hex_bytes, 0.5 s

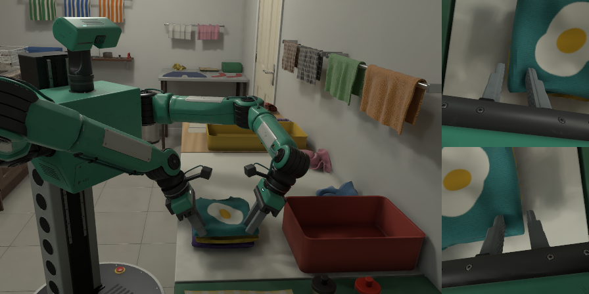R -34 538 846, 47 88 6, 10 1 -100, 30. L 97 535 859, -46 88 -5, -8 1 100, 30. Base. Camera 610, 1 34 94, 100 -3 0

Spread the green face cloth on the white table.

84B7F2747800800800B9A8437CF75A800800800B9B800800800
